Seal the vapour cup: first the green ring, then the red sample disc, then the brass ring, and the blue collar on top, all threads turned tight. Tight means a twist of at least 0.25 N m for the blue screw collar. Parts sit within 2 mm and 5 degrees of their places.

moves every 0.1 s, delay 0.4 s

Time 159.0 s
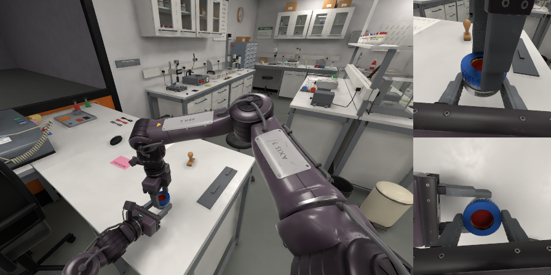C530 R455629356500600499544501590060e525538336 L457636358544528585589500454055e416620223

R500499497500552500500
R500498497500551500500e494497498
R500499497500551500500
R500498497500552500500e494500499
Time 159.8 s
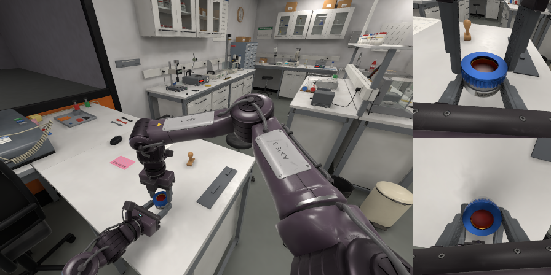C530 R456629356500600501588501452060e525538337 L457636358544528585589500454055e416620223

R500499497499552500500e495500499
R500498497499551500500
R500498498499552500500e495500499
R500498498499552500500
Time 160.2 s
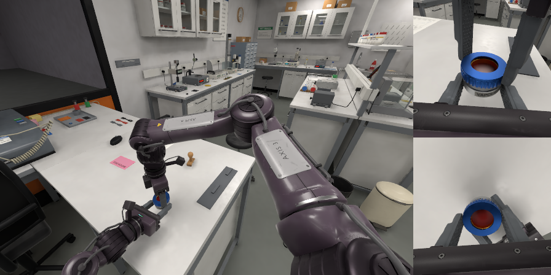C530 R456629356500600500527501404060e525538337 L457636358544528585589499454055e416620223

R500498498499551500500e495500499
R500499498499546500500
R500498498500538500514
R500498498500523500500
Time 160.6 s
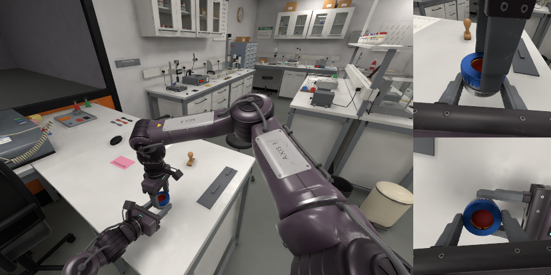C530 R456629356500600501450501414060e525538337 L457636358544528585589499454055e416620223

R500498498500509500500
hold
hold
hold
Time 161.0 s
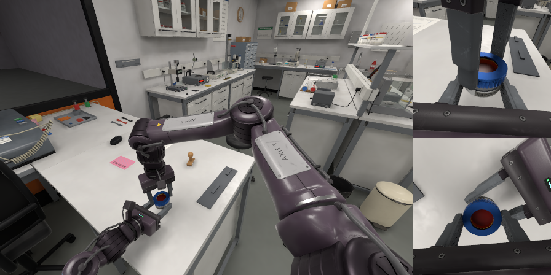C530 R456629355500600500412500453061e525540337 L457636358544528585589500454055e416620223

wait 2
R500500499500484500500e496496498
R500500499500468500500
R500498498500458500500
R500498498500451500500e494490496
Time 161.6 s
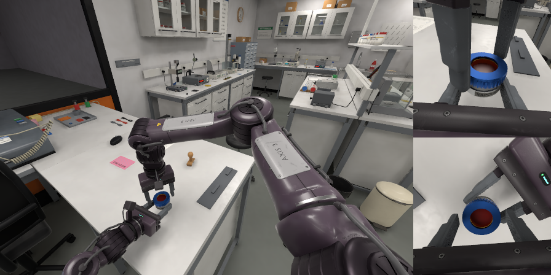C530 R456629355500600500411500455074e525540337 L457636358544528585589500454055e416620223

R500499498500447500500
R500499498500447500500
R501500498500447500500
R500499499501447500500
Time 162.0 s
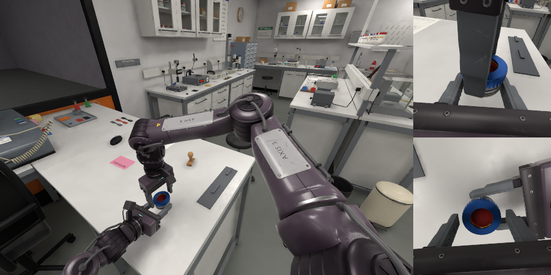C530 R456629355500600500453500412074e524536336 L457636358544528585589500454055e416620223

R500499498500447500500e495497497
R500499498500447500500e497502500
R501500499500447500500e497504501
R500499499500447500500
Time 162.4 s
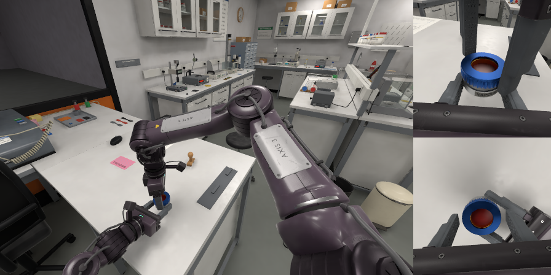C530 R456629355500600500533500406074e523532334 L457637358544528585589500454055e416620223

R500499498501447500500e497503500
R500499498501447500500
R501500498500448500500e497502500
R500498499500449500500
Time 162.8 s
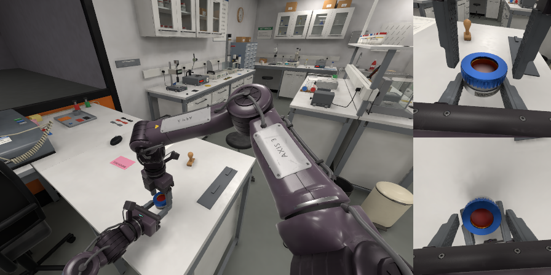C530 R456629355500600499592500460074e522532334 L457637358544528585589500454055e416620223

R501499499500454500500e497504501
R500499498500463500476
R500500498500478500500
R500499498500491500500
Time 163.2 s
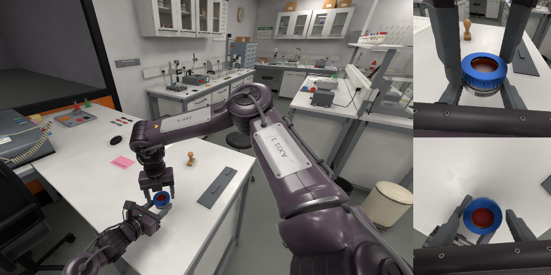C530 R456629355500600500592500539074e523531334 L457636358544528585589500454055e416620223

hold
R500499498
hold
hold
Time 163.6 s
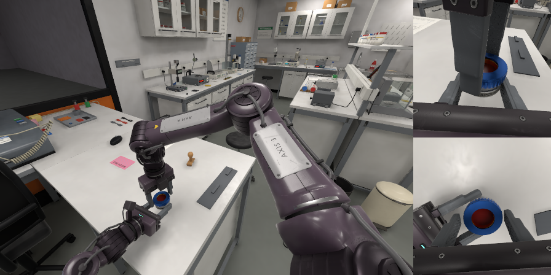C530 R456629355500600500572500570061e523532334 L457636358544528585589500454055e416620223

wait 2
R500499498500515500500
R500499498500531500500
R500499498500540500500
R500499498500546500500
R500499498500548500500
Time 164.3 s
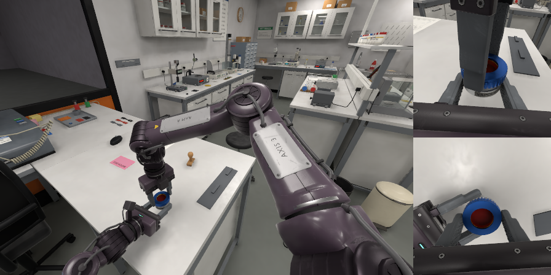C530 R456629355500600500574500568060e523532334 L457636358544528585589500454055e416620223

R500499498500548500500
R500499498500548500500e497502500
R500499498500548500500
R500499498501548500500e496502500
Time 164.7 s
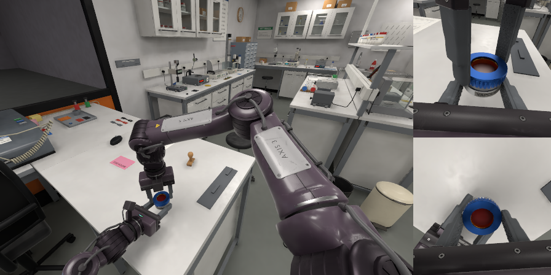C530 R456629355500600500600500509060e524537336 L457636358544528585589500454055e416620223

R500500498500548500500e495499499
R500499498500548500500
R500499498500548500500e495500499
R501499498500548500500
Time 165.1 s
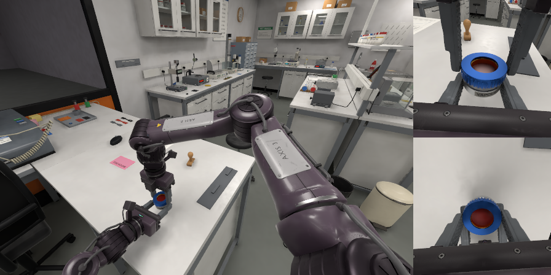C530 R456629355500600500585500447060e525539337 L457636358544528585589500454055e416620223

R501498498500548500500e495501499
R500499498499546500500e496500499
R500499498499543500500e494500499
R500499498500537500500e494500499
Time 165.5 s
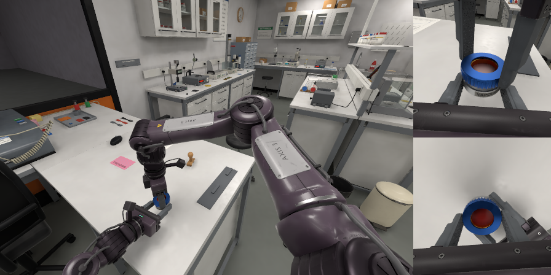C530 R456630355500600500518500402060e525539337 L457637358544528585589500454055e416620223

R500499498500531500500
R500499498500523500500e496502500
R501499498500515500500
R501498498500509500500
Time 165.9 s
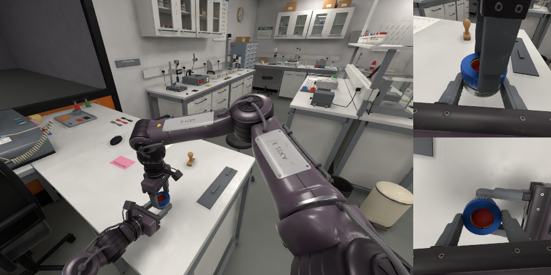C530 R456629356500600500452500412060e525538336 L457637358545528585588500453055e416620223

hold
R500499499
hold
L499499499501497500525
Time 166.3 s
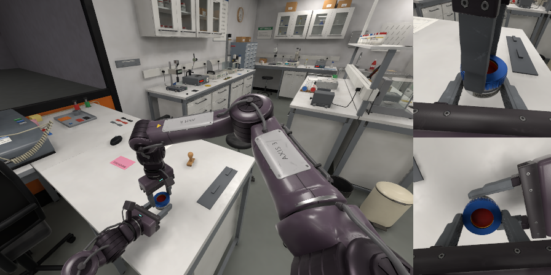C530 R456630355500600500430500428061e525538337 L457637358546528584588500452055e416619223

hold
hold
hold
hold
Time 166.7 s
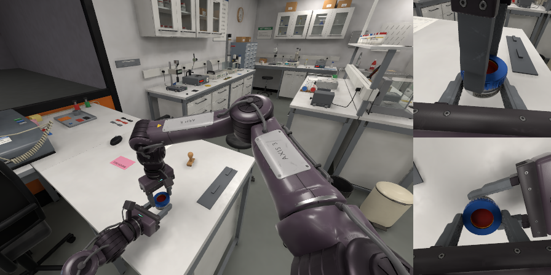C530 R456630355500600500430500429061e525539337 L457637358546528584588500452055e416619223

hold
hold
hold
R500498498 L500499497
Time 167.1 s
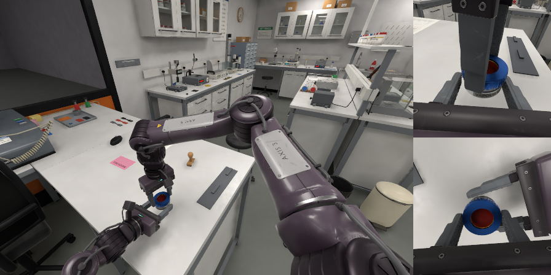C530 R456630355500600500428500431061e525539337 L457637358545527585588500453079e416620223

L497499492
L493499485
L488499475e493504480
R500499498500499500500 L484499466e490504471
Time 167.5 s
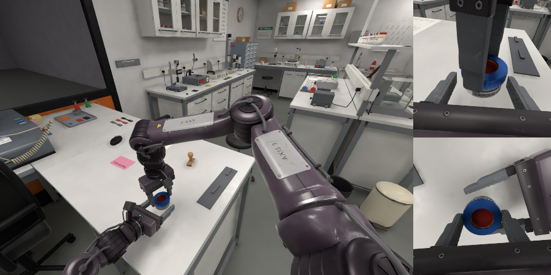C530 R456630355500600500428500431061e525539337 L457637358544527585589500454080e416620223

R500504498500492500500 L482498461e487502466
R500510498500485500500 L480495460e487499465
R500517499500483500500 L482492462
R500521499501482500500 L483487465
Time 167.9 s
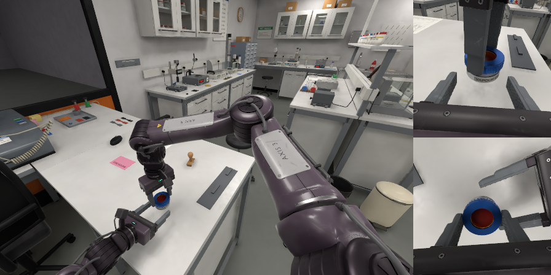C530 R456630355500600500428500430061e525539337 L452637348544528586589500454080e413622212

R501520499501482500500 L485485469
R501517499500482500500 L488484473
R501512499500482500500 L492486480
R501508499500483500500e493499498 L495489488
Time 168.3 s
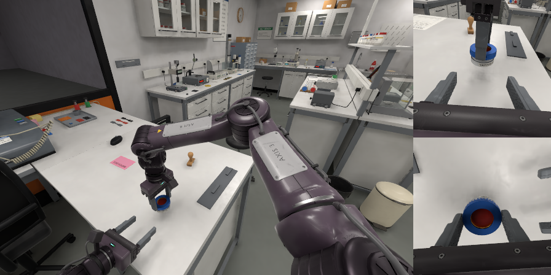C530 R455637356500600500448500414061e523541337 L443633331544527586589500455080e407620196

R501505499500486500500 L498494494
R501503499500491500500
hold
hold
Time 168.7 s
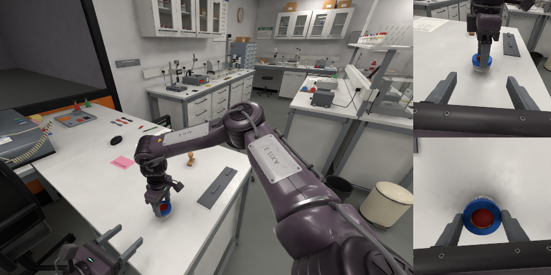C530 R456643356500600500474500404061e521542337 L439627323544527586589500454080e403617188

hold
hold
L501498499
R502499500 L501498498
hold
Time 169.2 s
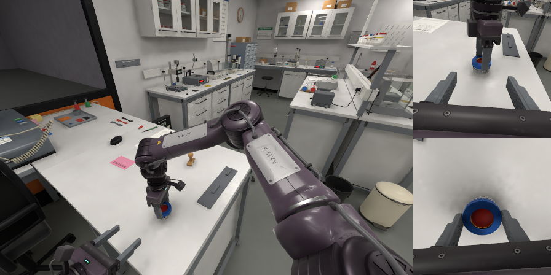C530 R456644356500600500481500402061e521542337 L438627322544527586589500454080e403617188

hold
hold
R501499499500499500519
hold
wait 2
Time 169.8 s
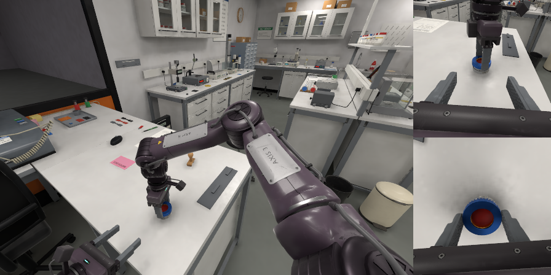C530 R456644356500600500481500402061e521542337 L438627322544527586589500454080e403617188

hold
hold
hold
hold
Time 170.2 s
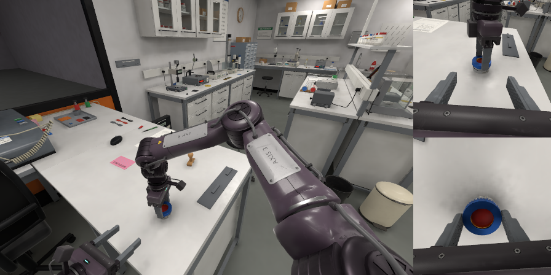C530 R456644356500600500482500402062e521542337 L438627322544527586589500454080e403617188

R500496499
R501489499
R502479498502500502500
R503471497506500505500
R506467492509500508500
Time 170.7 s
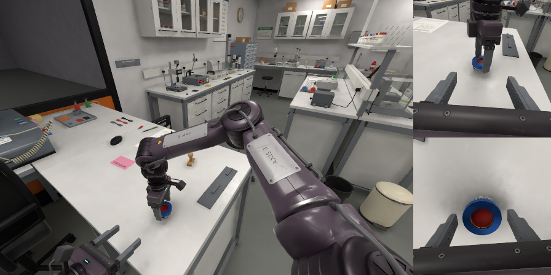C530 R456644356500600500482500402080e521542337 L438627322544527586589500454080e403617188

R512465487511500511500
R516467483512500512500e545487497
R519473480512500511500e542490495
R518480481510500509500
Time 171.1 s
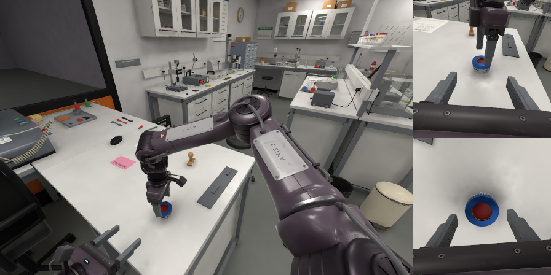C530 R457634355495600506482505402080e531536337 L439627322544527586589500454080e403617187

R513488485508500508500
R508494490505500505500
hold
hold
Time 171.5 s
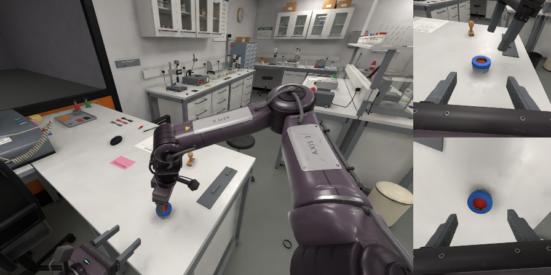C530 R463621348478595524480520404080e550532335 L438627322544527586589500454080e402617188

R500499499500500500500
hold
hold
hold
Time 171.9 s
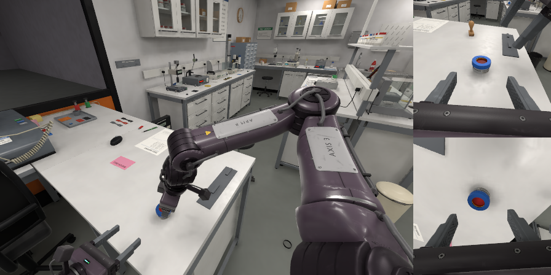C530 R466619344472591530478524405080e555533334 L438627322544527586589500454080e402617188

hold
hold
hold
hold
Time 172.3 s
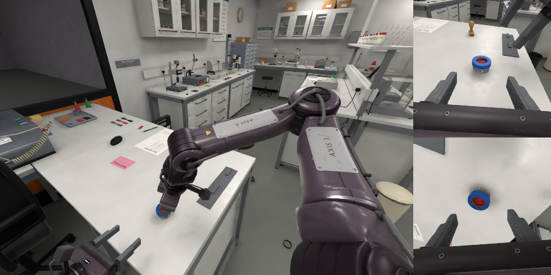C530 R466619344472591530478524405080e555533334 L438627322544527586589500454080e402617188

hold
hold
hold
hold
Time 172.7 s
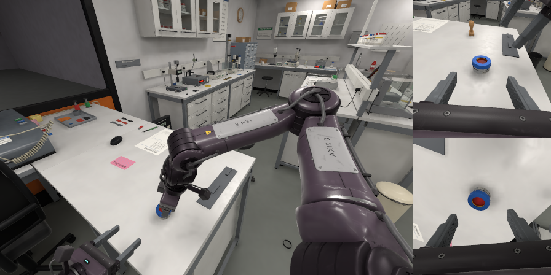C530 R466619344472591530478524405080e555533334 L438627322544527586589500454080e402617188

hold
hold
hold
hold
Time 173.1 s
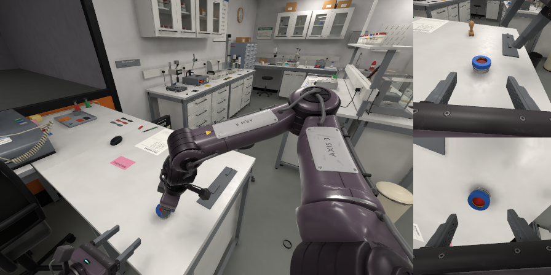C530 R466619344472591530478524405080e555533334 L438627322544527586589500454080e402617188

done
